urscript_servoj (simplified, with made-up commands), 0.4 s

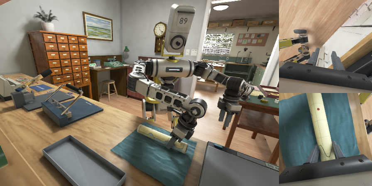R joints 85 15 -96 64 89 -103 1, 493 -135 830, -24 -27 -93, -75 66 0, 42. L joints 63 43 -60 111 76 -107 -42, 412 183 871, 0 0 -100, 98 -21 0, 40. Torso joints 340. Base. Camera 929 -349 1224, -93 14 -34, 13 99 4
right: servoj([1.4907, 0.2627, -1.6802, 1.1179, 1.5605, -1.7920, 0.0169])
right: rq_move(158)
left: servoj([1.1056, 0.7555, -1.0386, 1.9363, 1.3222, -1.8684, -0.7270])
left: rq_move(162)
set_torso([0.340])
set_base([0.000, 0.000, 0.0000])

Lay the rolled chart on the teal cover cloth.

right: servoj([1.4732, 0.2555, -1.6856, 1.1061, 1.5461, -1.7755, 0.0054])
right: rq_move(110)
set_base([0.000, 0.000, -0.0001])
